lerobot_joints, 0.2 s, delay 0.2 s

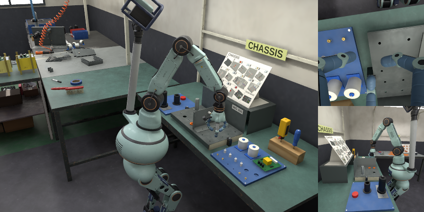R joints 41 13 124 11 37 -103, 275 -248 108, 0 2 -100, 59 80 1, 47, tips 0 -39 141, 24 14 133, -24 14 133. Torso joints 251. Base. Camera -631 -1295 961, 40 80 -45, 90 -44 0
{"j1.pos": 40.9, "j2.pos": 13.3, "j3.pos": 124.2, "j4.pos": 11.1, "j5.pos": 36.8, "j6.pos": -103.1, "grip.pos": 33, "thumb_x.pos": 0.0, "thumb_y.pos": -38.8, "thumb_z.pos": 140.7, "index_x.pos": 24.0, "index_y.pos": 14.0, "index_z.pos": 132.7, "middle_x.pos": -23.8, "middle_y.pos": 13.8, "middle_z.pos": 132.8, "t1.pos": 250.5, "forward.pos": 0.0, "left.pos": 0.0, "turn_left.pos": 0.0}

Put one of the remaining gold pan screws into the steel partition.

{"j1.pos": 48.8, "j2.pos": 22.3, "j3.pos": 120.9, "j4.pos": 13.2, "j5.pos": 32.0, "j6.pos": -99.7, "grip.pos": 18, "thumb_x.pos": 0.0, "thumb_y.pos": -25.1, "thumb_z.pos": 132.8, "index_x.pos": 15.7, "index_y.pos": 8.9, "index_z.pos": 132.7, "middle_x.pos": -15.9, "middle_y.pos": 9.5, "middle_z.pos": 132.7, "t1.pos": 250.5, "forward.pos": 0.0, "left.pos": 0.0, "turn_left.pos": 0.0}
